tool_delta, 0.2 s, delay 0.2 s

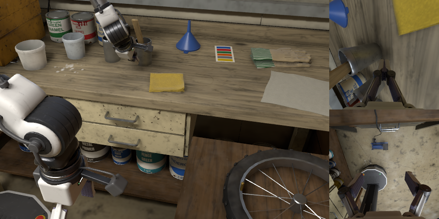R -162 499 341, 0 100 0, -22 0 -98, 96. L -118 572 1109, 21 79 57, -28 61 -74, 0. Camera 619, 0 59 81, 100 0 0

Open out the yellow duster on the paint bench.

R501500501500500500500 L500498508501501500500
